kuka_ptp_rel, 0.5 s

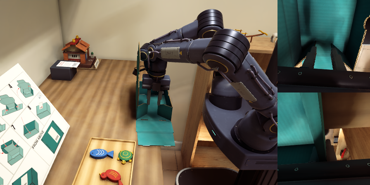R joints -50 62 -74 100 34 79 -28, 382 -191 856, -41 1 -91, -2 -100 0, 9. L joints -6 48 40 92 -48 72 -29, 443 -12 900, 1 0 -100, -100 6 -1, 33. Torso joints 448. Base. Camera 567 791 1393, -6 -87 -49, -100 4 5

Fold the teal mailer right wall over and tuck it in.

R: PTP_REL {A1 3.61, A2 2.76, A3 2.83, A4 -3.29, A5 -0.08, A6 1.73, A7 0.74}
R: GRIP(4.1)
L: PTP_REL {A1 -0.01, A2 0.21, A3 -0.04, A4 -0.31, A5 -0.02, A6 0.13, A7 -0.15}
L: GRIP(33.8)
